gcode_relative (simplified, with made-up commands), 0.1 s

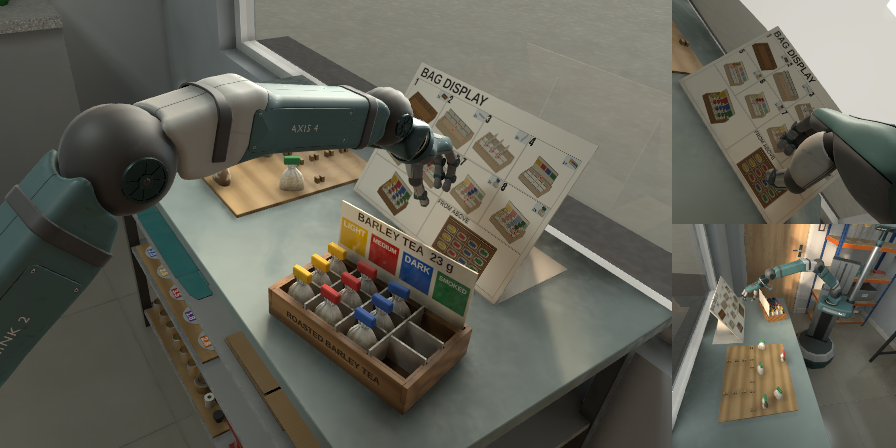R 564 -582 162, 8 -23 -97, 71 -67 22, 34, tips 15 23 124, 21 71 125, 4 71 125. Base. Camera -221 -357 642, 82 -7 -57, -5 -100 5

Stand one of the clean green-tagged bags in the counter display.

G91 G1 X4.1 Y-1.7 Z-8.2 A-0.2 B-0.1 C0.0 S33.7
